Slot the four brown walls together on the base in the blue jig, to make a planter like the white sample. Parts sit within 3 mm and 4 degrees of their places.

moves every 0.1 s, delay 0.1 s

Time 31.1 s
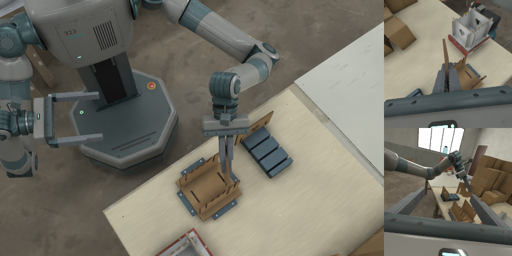C567 R437739361597515519520492402128e351810349 L527767328508574433401500488006e559769428

L467502482500475500500e479469453
L467507482500475500500e478468455
L469510483499477500500e476469458
L474514486499480500500e478474465
L480516490500485500500e484479475
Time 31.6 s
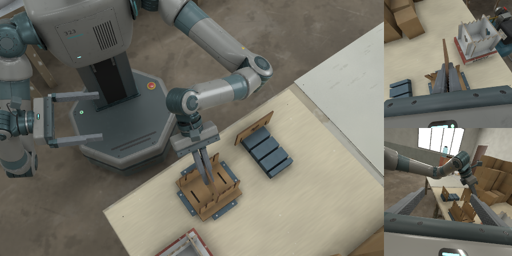C567 R437739361597515519520492402128e351810349 L514769320530574440411500455006e550758409

L487518494500490500500e491483485
L493518498500494500500e498486494
L496515500e503488500
L498511501e504490502
hold
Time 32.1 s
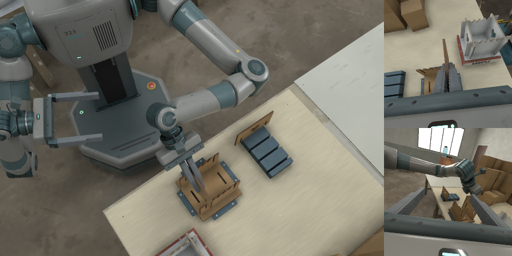C567 R437739361597515519520492402128e351810348 L508776317539574445418500442006e547751402

hold
L500500501
hold
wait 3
L501499502
hold
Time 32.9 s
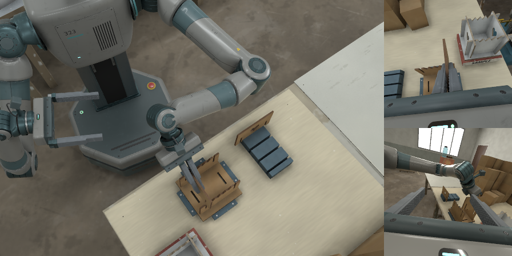C567 R437739361597515519520492402128e351810349 L508778317539574445419500442006e547749403

hold
hold
hold
L500503501e501499501
L500507501e501498501
L500513501e502496502
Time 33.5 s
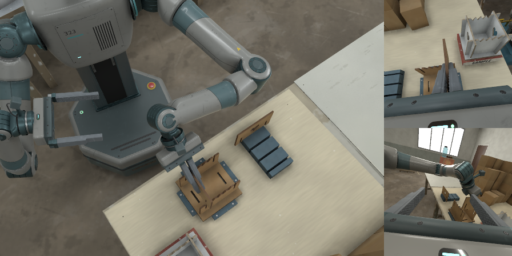C567 R437739361597515519520492402128e351810349 L508778317539574445419500442006e548749403

L500516501e503499503
L499518501e501503502
L499519501
L499522501
L500526501
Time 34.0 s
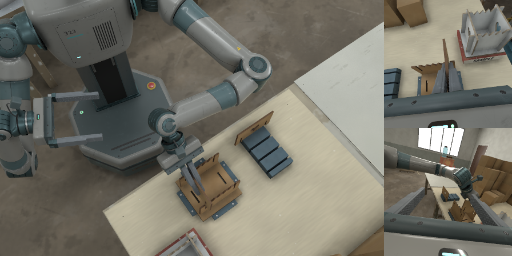C567 R437739361597515519520492402128e351810349 L508785317539574445418500442006e548749404

L500527501
L501525501
L501517500
hold
hold
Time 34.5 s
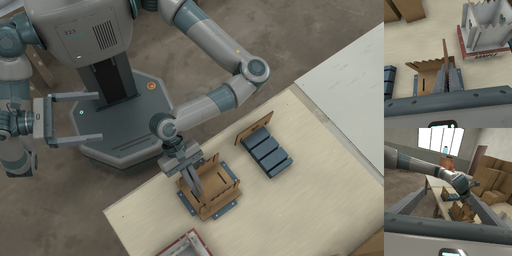C567 R437739361597515519520492402128e351810349 L508793317539574445418500442006e548754405

hold
hold
L501504500
L501506500
L501509500
L500512500
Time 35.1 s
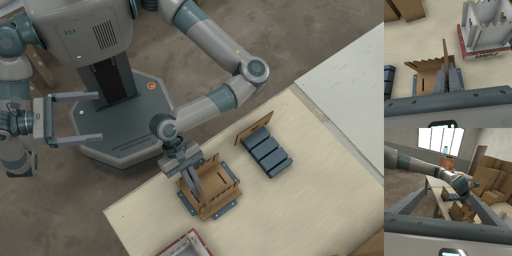C567 R436739361597515519520492402128e351810349 L508794317539574445419500442006e548755405

L500516500
L500518500
L500519500
L501516500
L501512500
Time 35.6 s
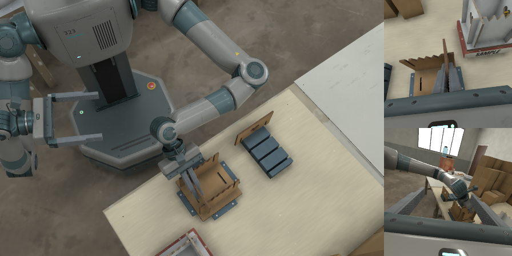C567 R436739361597515519520492402128e351810349 L508800317539574445418500442006e548758406

hold
hold
L501504500500500500500
hold
hold
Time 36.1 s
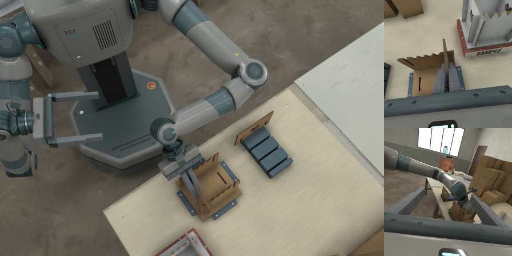C567 R436739361597515519520492402128e351810349 L508801317539573444418500442006e548760406

L501506500
L501509500
L501514500
L501516500
L501517500
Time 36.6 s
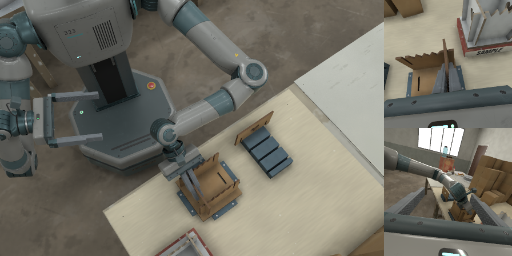C567 R436739361597515519520492402128e351810349 L508803317539573444419500442006e548761407

L501517500
L501515500
L501513500e499503500
hold
hold
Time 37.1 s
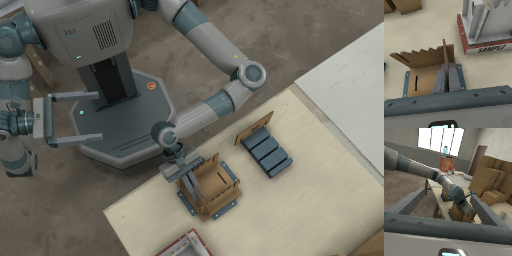C567 R436738361597515519520492402128e351810349 L508808317540573444419500442006e547763407

hold
hold
L501503500500500500500
L501500500500500500524
L501499500
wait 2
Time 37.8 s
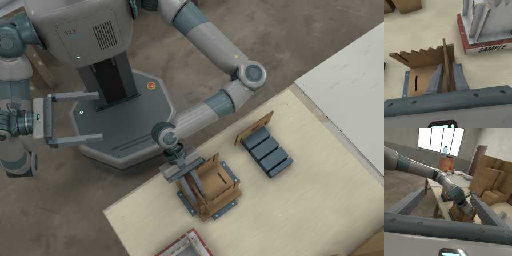C567 R437739360597515519520492402128e351810349 L509808316540573444419500442030e547763407

R499499502 L499496502
L499493502
L499488502
L498476503
L497465505
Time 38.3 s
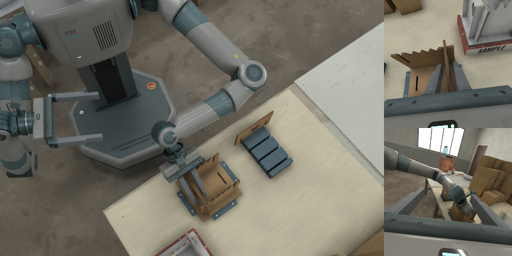C567 R437739360597515519520492402128e351810349 L508806317540573444419500442030e548762407

L497455507500501500500
L499451509500502500500
L504454513500506500500
L511463518500510500500
L518475525500516500500e534482542
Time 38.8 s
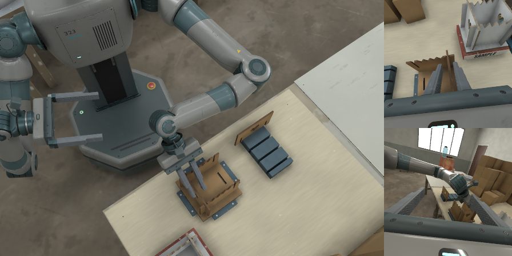C567 R436739360597515519520492402128e351810349 L508791319538573443417500444030e550754407

L525486530500521500500
L529493533501524500500
L531497536501526500500
L531499537501526500500
L531499537500527500500
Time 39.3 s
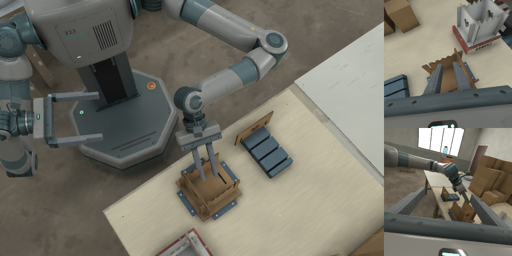C567 R437739361597515519520492402128e351810349 L517785330522573436405500468030e565749429

L531499537500527500500
L531500538500527500500
L531500538500527500500
L531499538500526500500
L532499538500526500500
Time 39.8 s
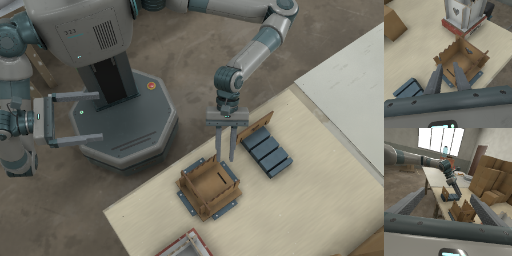C567 R437739361597515519520492402128e351810349 L530785345497574433400501505030e574745462

L532499539500527500500
L532499539500527500500
L532499539500527500500
L531499539500527500500
L531499540500527499500
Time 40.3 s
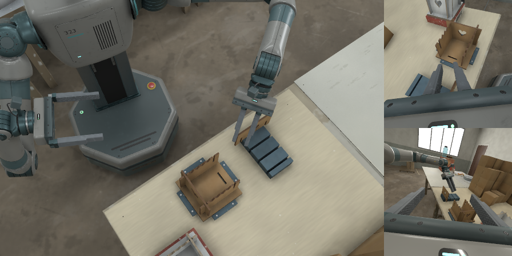C567 R437739361597515519520492402128e351810349 L543786360474575439408500540030e575741485

L531500540500527499500
L530500540500527500500
L528500538500525500500
L525500534500523500500
L519500526500518500500
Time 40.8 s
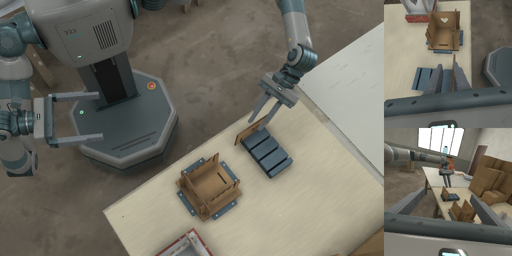C567 R437739361597515519520492402128e351810349 L556786376454575452428500569030e574741492

L513500519500513500500
hold
L502499506
hold
hold
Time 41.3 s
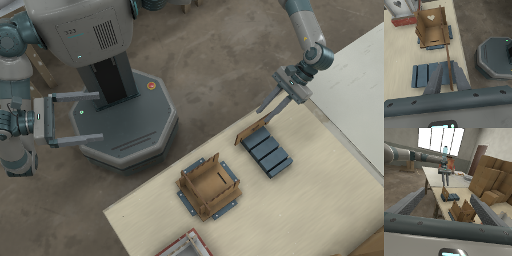C567 R437739361597515519520492402128e351810349 L561787383447575461441500581030e574741491

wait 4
L498499500
hold
hold
L496504498e501498496
L494510497
L489519494
L485528491500501499500
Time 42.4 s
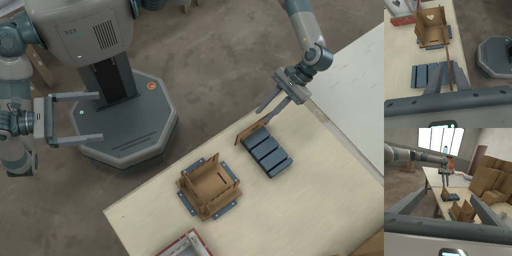C567 R437739361597515519520492402128e351810349 L561788383447575461441500581030e574741491

L482535489
L482536488
L484534490
L486528492
L490520495500500500500
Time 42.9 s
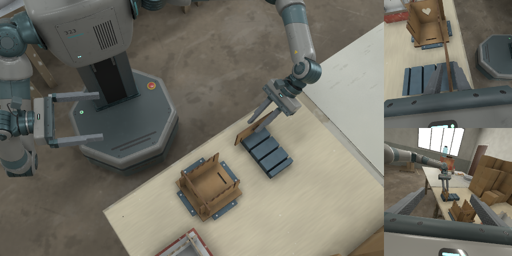C567 R437739361597515519520492402128e351810349 L555801378447575462442500581030e574744488

L494512497
hold
L498502500
hold
L499499500500500500470
